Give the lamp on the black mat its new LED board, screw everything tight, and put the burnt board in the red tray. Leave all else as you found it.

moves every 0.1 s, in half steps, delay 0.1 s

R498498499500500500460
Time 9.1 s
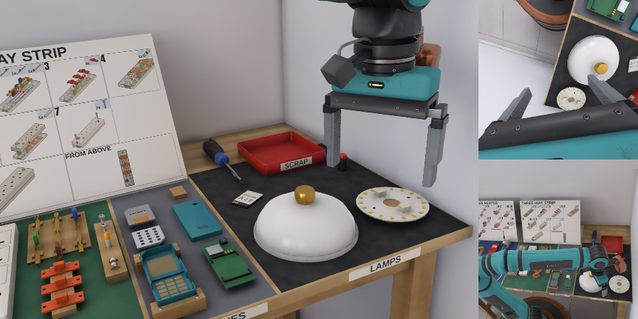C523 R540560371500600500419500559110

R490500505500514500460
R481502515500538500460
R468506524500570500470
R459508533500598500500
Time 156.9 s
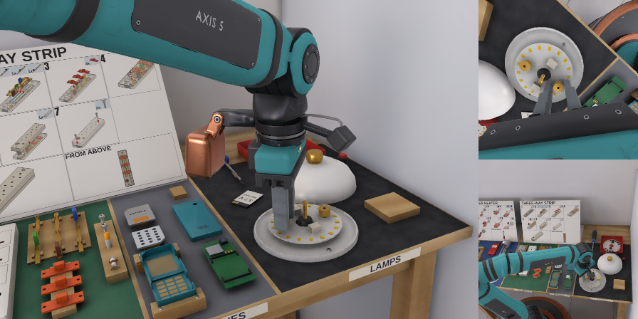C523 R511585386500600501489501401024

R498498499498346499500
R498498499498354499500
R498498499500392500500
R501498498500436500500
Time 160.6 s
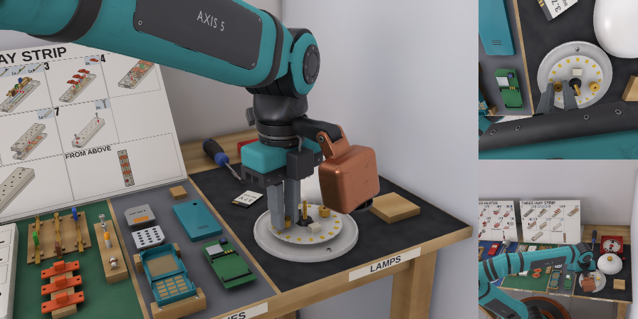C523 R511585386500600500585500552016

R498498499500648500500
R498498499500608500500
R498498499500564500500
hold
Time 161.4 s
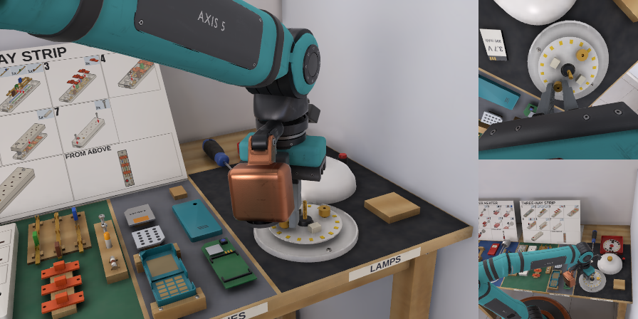C523 R511585386500600500594500465016

R498498499502488501508
R499498498500448500500
R499498498500406500500
R499498498500370500500
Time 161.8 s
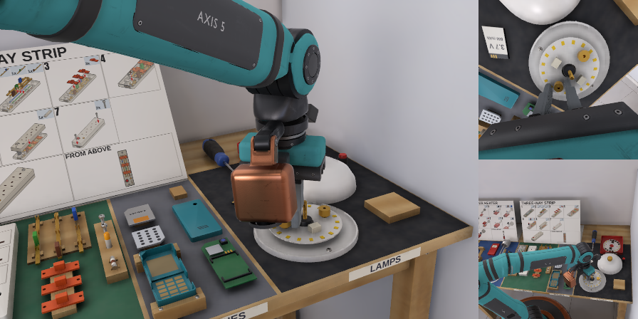C523 R511585386500600500596500472024

R500498500500354500500
R500498500500348500500
R500498500501346498500
R499498498501346498500
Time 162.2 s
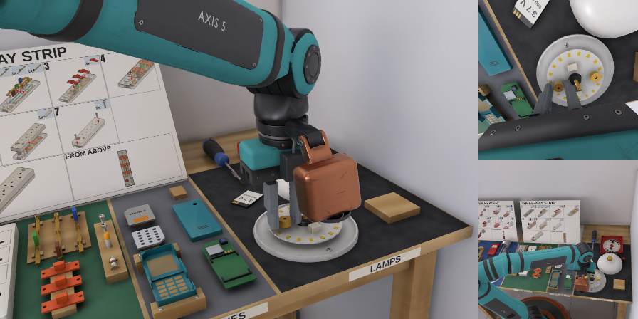C523 R511585386499600500590501543024

R499498498501346498500
R499498498500346500500
R499498498500346500500
R499498498500346500500
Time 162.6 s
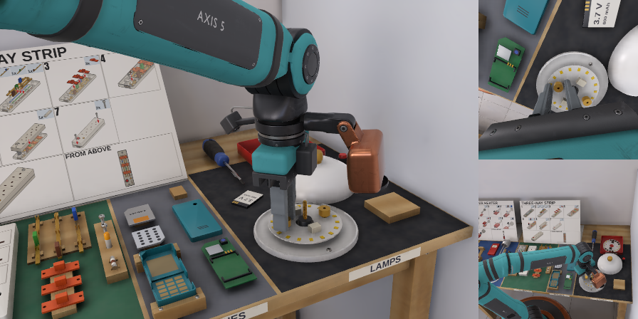C523 R511585386500600499529500596024

R499496498502346501500
R500496500502346501500
R500496500502346501500
R500498500500346500500
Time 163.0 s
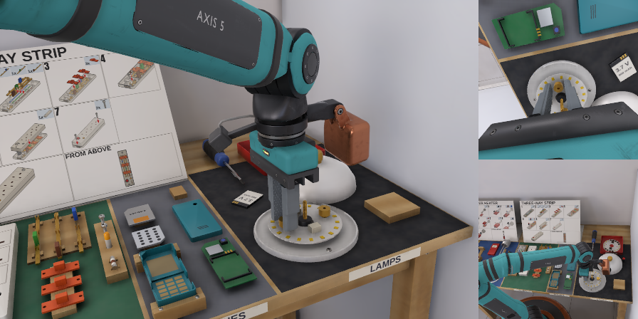C523 R511585386500600500449500586024

R499498498500346500500
R499498498500346500500
R499498498500346500500
R501498498500346500500
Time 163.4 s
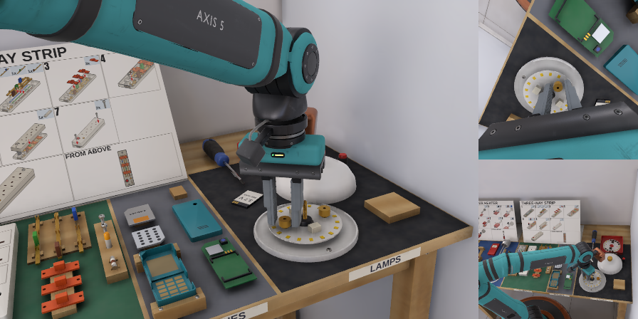C523 R511585386500600500402500520024

R500498500500346500500
R500498500500346500500
R498498499499346502500
R499498498499346502500
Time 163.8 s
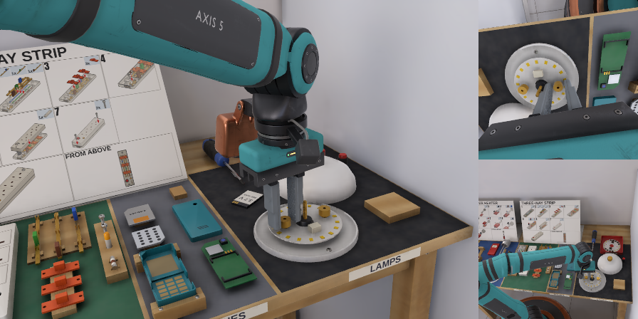C523 R511585386501600500426501433024

R499498498499346502500
R501498498500346500500
R498498499500346500500
R498498499500346500500
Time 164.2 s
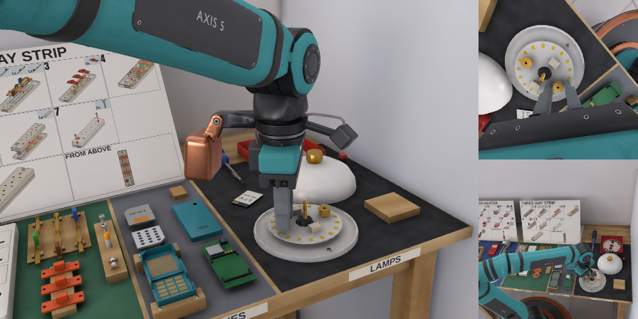C523 R511585386500600500489500401024

R498498499500352500500
R500498500500392500500
R501498498500436500500
hold
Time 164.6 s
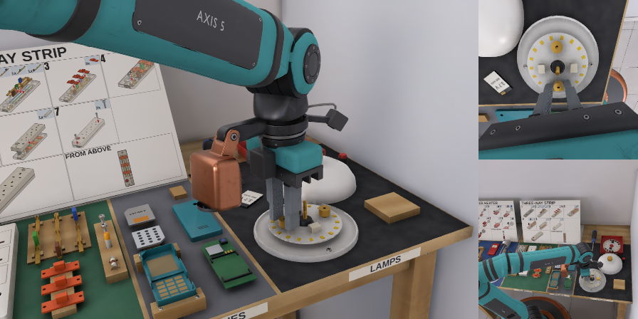C523 R511585386500600500562501422024

R499498498500492500476
hold
hold
hold
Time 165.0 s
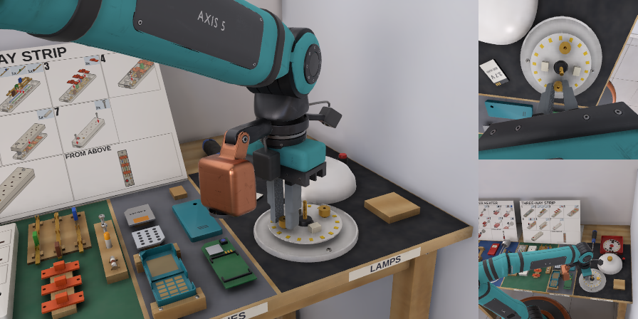C523 R511585386499600500571501430017

R498498499500508500500
R498498499500546500500
R498498499500592500500
R498498499500628500500
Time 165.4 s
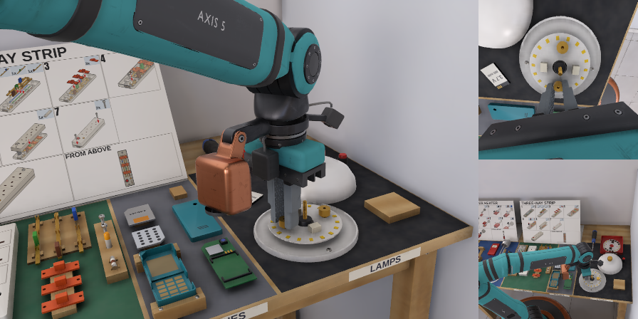C523 R511585386499600500562501422016

R498498499500644500500
R498498499500650500500
R499498498500654500500
R499498498500656500500
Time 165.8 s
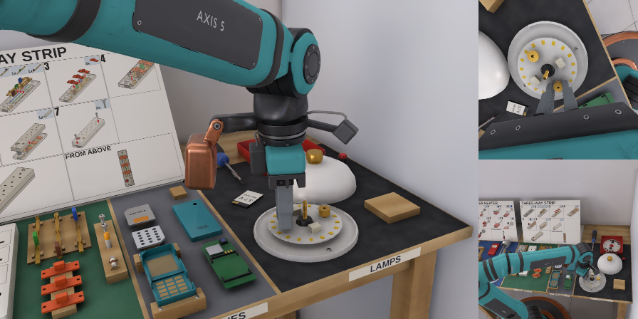C523 R511585386500600500491500400016

R499498498500656500500
R499498498500654500500
R499498498500654500500
R499498498500654500500
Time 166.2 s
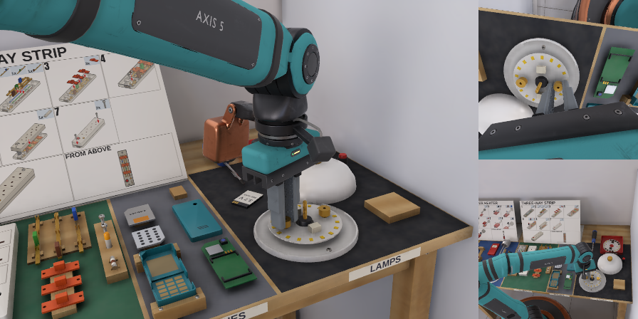C523 R511585386500600500420501440016

R499498498500656500500
R499498498500656500500
R499498498500656500500
R499498498500654500500
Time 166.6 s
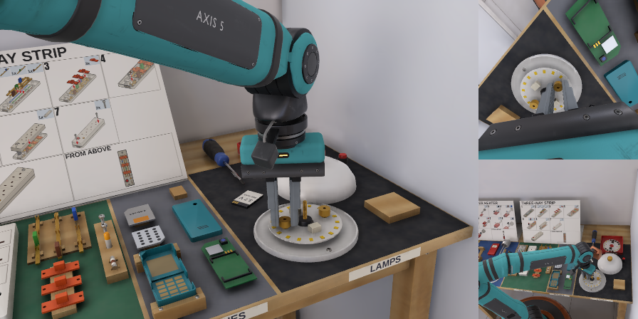C523 R511585386501600500402501519016

R499498498500654500500
R499498498500654500500
R499498498502654501500
R499498498502656501500
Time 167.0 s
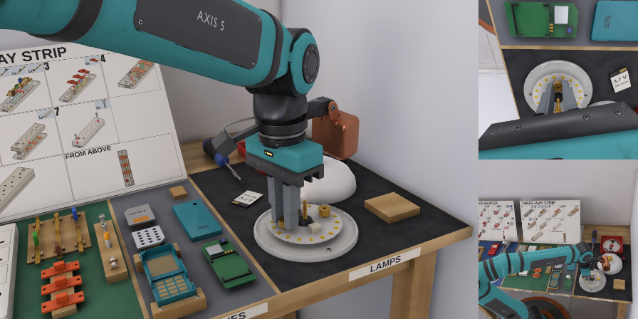C523 R511585386500600500448501585016

R499498498500656500500
R498498499500656500500
R498498499500654500500
R498498499500654500500
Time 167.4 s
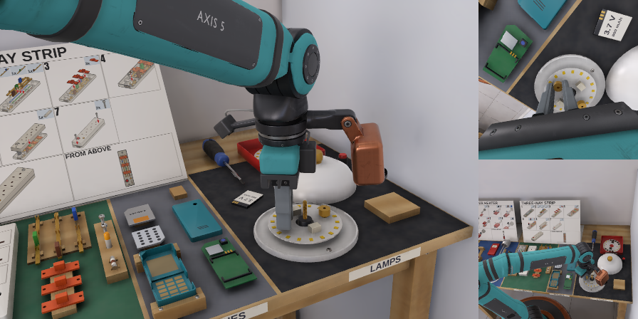C523 R511585386500600500539500592016

R498498499500654500500
R498498499500654500500
R498498499500656500500
R498498499502656501500
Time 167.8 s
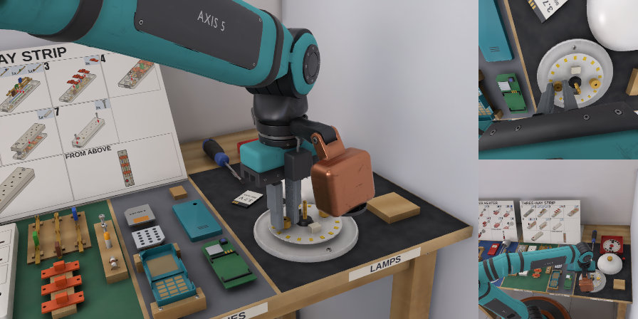C523 R511585386500600500590500543016

R498498499502648501500
R498498499502608501500
R498498499500562500500
R498498499500526500500
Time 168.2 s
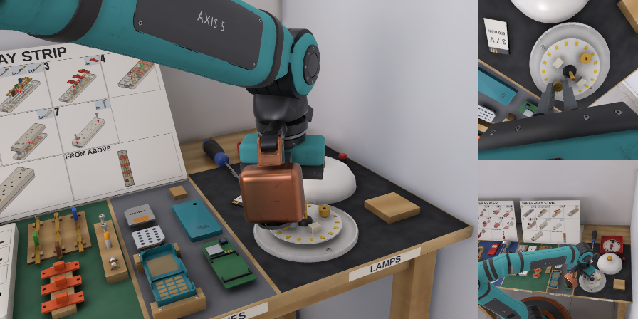C523 R511585386500600500596500472016

hold
hold
hold
R498498499500498500510
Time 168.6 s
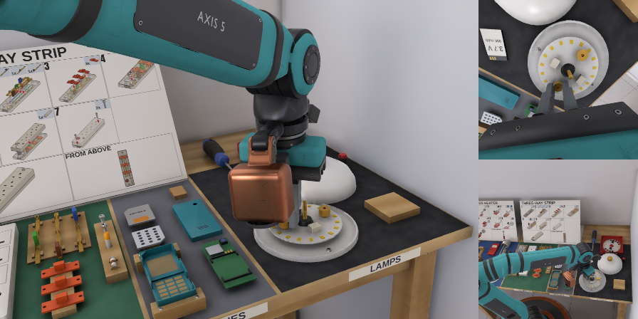C523 R511585386500600500594500466016

R498498499500488500507
R499498498500454500500
R499498498500414500500
R499498498500382500500
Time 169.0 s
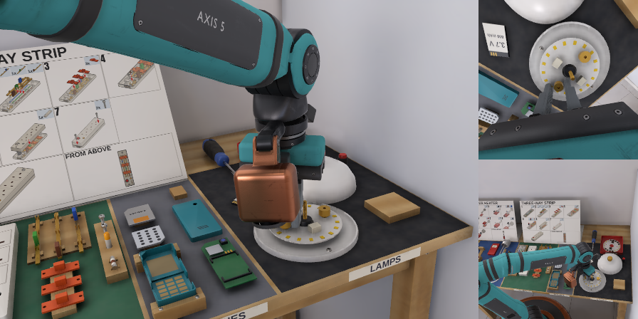C523 R511585386500600500597500477023

R498498499500366500500
R500498500500360500500
R500498500500358500500
R501496498500358500500
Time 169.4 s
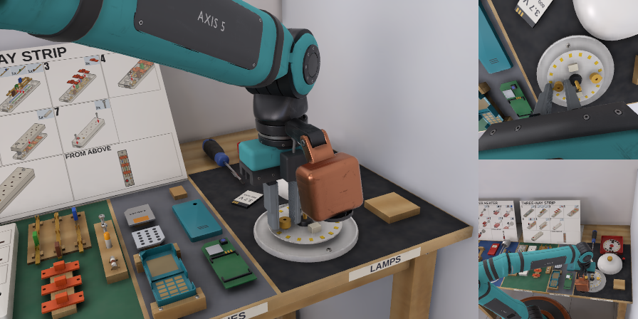C523 R511585386500600500584501554023

R499496498500358500500
R499496498500360500500
R499498498502366501500
R498498499502402501500
